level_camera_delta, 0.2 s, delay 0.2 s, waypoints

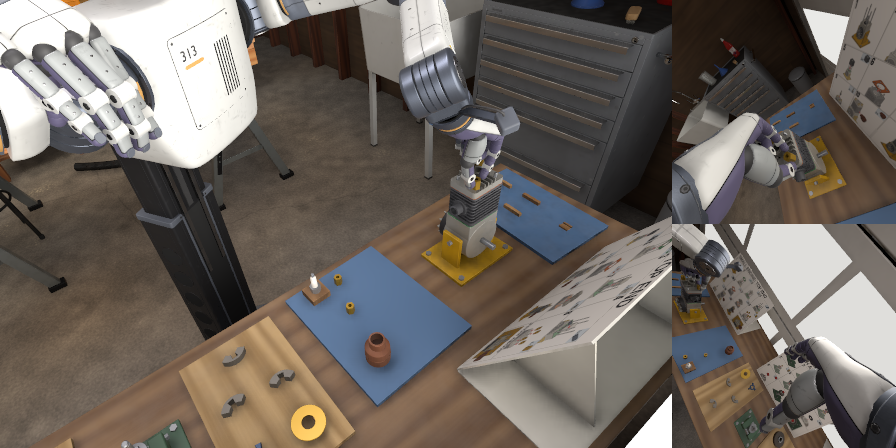R -239 174 361, 0 100 0, 91 0 -41, 96, tips 15 -12 123, 21 106 124, 4 106 125, -13 107 122, -28 104 102. L 190 447 590, 0 100 0, -77 0 -64, 8, tips 15 -30 125, 15 -64 125, 6 -44 74, -10 -40 65, -21 -40 59. Base. Camera 668, -7 67 74, 99 10 0

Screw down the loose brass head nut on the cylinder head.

R500500502 L500501501500500500498t500497500i501502500m499500500r500500501l500500500 B500500500
